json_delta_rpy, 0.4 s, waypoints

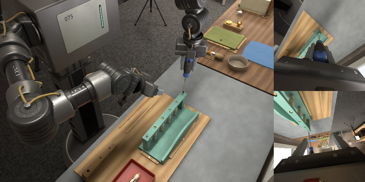R 430 58 234, -9 69 -72, -99 -13 0, 84. L 490 205 282, 0 0 -100, 82 57 1, 32. Base. Camera 860 -433 925, -49 47 -74, 71 71 -2

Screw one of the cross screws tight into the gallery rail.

{"right": {"position": {"x": -0.2, "y": -0.1, "z": 0.2}}, "left": {"position": {"x": 0.5, "y": 0.1, "z": -8.8}, "rotation": {"roll": 0.0, "pitch": 0.0, "yaw": -11.1}, "grip": 0.00}}
